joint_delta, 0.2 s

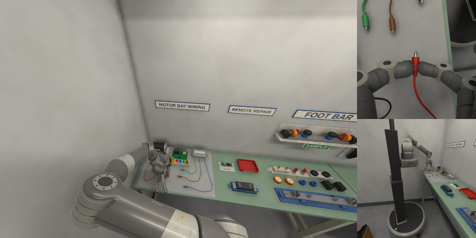R joints -75 67 -59 106 -115 -71 41, 471 171 911, -14 -36 -92, -90 44 -3, 5, tips 0 -16 158, 30 95 176, 0 12 161, -30 107 171. Torso joints 856. Base. Camera 26 147 1740, 80 -10 -60, -12 -99 0

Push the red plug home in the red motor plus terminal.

R522433489579573597354495t500510494i500499500m500484489r500500500 B500500500
